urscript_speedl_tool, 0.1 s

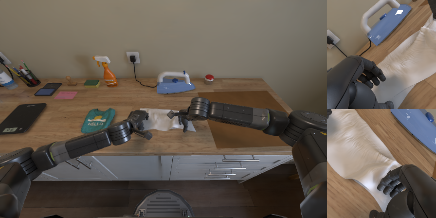R 103 540 363, 3 98 -17, -17 17 97, 39, tips 15 20 124, 21 74 125, 4 74 126, -12 75 122, -28 77 109. L -104 540 384, 8 95 30, -25 31 -92, 40, tips 15 -20 124, 21 -74 125, 4 -74 125, -12 -75 122, -27 -77 109. Base. Head 0 48. Camera 1480, 0 74 67, 100 0 0

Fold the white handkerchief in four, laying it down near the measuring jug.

speedl(in_tool([0.001, 0.001, 0.008, 0.00, 0.00, 0.00]), a=5) # right
rq_move(150) # right
set_thumb([0.000, 0.000, 0.000]) # right
set_index([0.000, 0.000, 0.000]) # right
set_middle([0.000, 0.000, 0.000]) # right
set_ring([0.000, 0.000, 0.000]) # right
set_little([0.000, 0.000, 0.000]) # right
speedl(in_tool([0.000, 0.005, 0.010, 0.00, 0.00, 0.00]), a=5) # left
rq_move(149) # left
set_thumb([0.000, 0.000, 0.000]) # left
set_index([0.000, 0.000, 0.000]) # left
set_middle([0.000, 0.000, 0.000]) # left
set_ring([0.000, 0.000, 0.000]) # left
set_little([0.000, 0.000, 0.000]) # left
set_base([0.000, 0.000, 0.00])
set_head([0.00, 0.00])
